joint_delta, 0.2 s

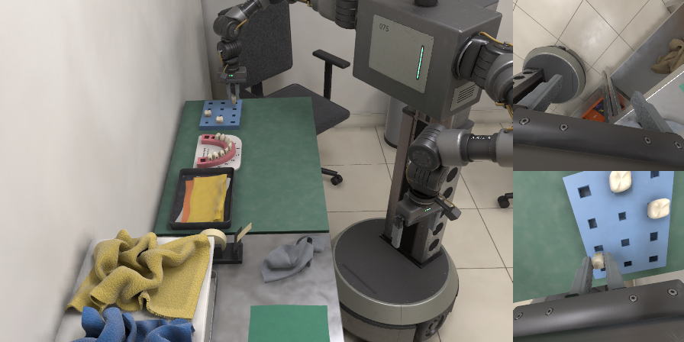R joints 89 91 -117 95 -63 -2 -139, 301 -650 80, 0 0 -100, 79 -61 0, 20. L joints 100 52 -120 132 -69 -9 -112, 379 328 148, 0 -1 -100, 99 -14 0, 108. Torso joints 763. Base. Camera 1190 850 1096, -42 -65 -63, -82 58 -5

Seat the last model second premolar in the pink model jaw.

R516510525509457499500480 B500500500
